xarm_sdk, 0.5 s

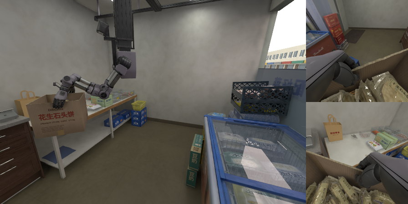R 628 -179 330, 41 15 -90, 1 -99 -16, 0, tips 14 51 120, 22 65 128, 5 67 128, -13 67 123, -32 67 109. L 624 177 329, 42 -13 -90, 0 -99 14, 0, tips 13 -46 122, 21 -60 127, 5 -61 129, -12 -61 123, -31 -60 111. Base. Camera 212 1395 651, -34 -90 -27, -93 35 1
right.set_servo_cartesian([628.2, -179.0, 330.2, -169.9, -24.1, -3.7])
right.set_gripper_position(0)
right.move_thumb(13.6, 51.5, 119.8)
right.move_index(22.0, 64.8, 127.5)
right.move_middle(5.0, 66.7, 128.4)
right.move_ring(-12.6, 67.5, 123.1)
right.move_little(-32.3, 67.1, 109.4)
left.set_servo_cartesian([623.7, 177.4, 329.1, 170.9, -24.2, 4.0])
left.set_gripper_position(0)
left.move_thumb(13.2, -46.5, 121.7)
left.move_index(21.5, -59.5, 127.0)
left.move_middle(5.0, -61.0, 128.6)
left.move_ring(-12.0, -61.2, 123.5)
left.move_little(-30.7, -59.6, 111.4)
base.move(0.0, 0.0, 0.0)

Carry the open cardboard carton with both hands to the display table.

right.set_servo_cartesian([631.7, -169.1, 340.1, -168.8, -24.6, -4.1])
right.move_thumb(19.1, 72.4, 106.8)
right.move_index(20.1, 36.9, 116.4)
right.move_middle(5.0, 48.4, 120.4)
right.move_ring(-11.5, 58.1, 120.1)
right.move_little(-31.9, 64.5, 109.1)
left.set_servo_cartesian([628.2, 167.9, 340.2, 169.3, -24.9, 5.0])
left.move_thumb(20.1, -72.9, 106.1)
left.move_index(19.0, -34.9, 116.3)
left.move_middle(5.0, -43.2, 120.5)
left.move_ring(-11.5, -51.0, 119.4)
left.move_little(-29.3, -49.0, 108.9)
base.move(14.5, -20.0, -10.8)
